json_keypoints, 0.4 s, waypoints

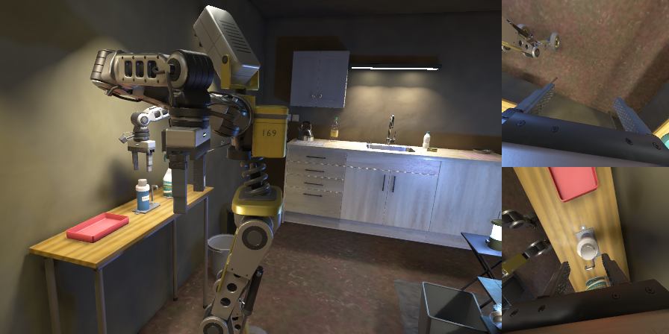R 474 -187 194, 0 0 -100, 95 -31 0, 59. L 57 571 343, 0 0 -100, 0 100 0, 110. Base. Camera -85 1093 517, 7 -97 -22, -100 -8 4
{"right": {"points": [474.3, -187.4, 314.3, 436.2, -175.2, 194.5, 511.3, -199.7, 194.1]}, "left": {"points": [57.3, 571.4, 462.9, 57.3, 636.4, 342.9, 57.3, 506.4, 342.9]}, "base": [0.0, 0.0, 0.000]}

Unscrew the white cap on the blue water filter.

{"right": {"points": [481.2, -195.7, 294.5, 444.2, -181.2, 174.6, 517.5, -210.6, 174.4]}, "left": {"points": [57.1, 571.4, 462.9, 57.1, 636.4, 342.9, 57.1, 506.4, 342.9]}, "base": [-0.1, 0.0, 0.000]}
